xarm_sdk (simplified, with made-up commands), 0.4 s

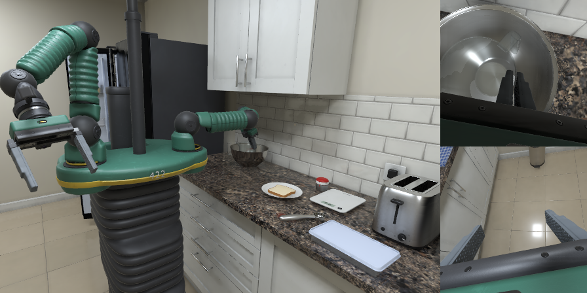R 381 -278 1231, 64 23 -73, 27 -96 -7, 110. L -172 810 1049, -6 45 -89, 100 -2 -7, 6. Base. Camera 1010 -313 1429, -79 57 -23, 58 81 2
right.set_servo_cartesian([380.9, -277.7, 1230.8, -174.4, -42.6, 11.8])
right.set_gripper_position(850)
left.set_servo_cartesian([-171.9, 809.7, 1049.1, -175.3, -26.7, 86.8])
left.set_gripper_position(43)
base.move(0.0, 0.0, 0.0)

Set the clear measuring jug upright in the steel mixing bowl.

right.set_servo_cartesian([381.1, -277.4, 1230.7, -174.3, -42.6, 11.8])
left.set_servo_cartesian([-171.4, 809.6, 1047.2, -175.5, -26.7, 86.9])
left.set_gripper_position(229)
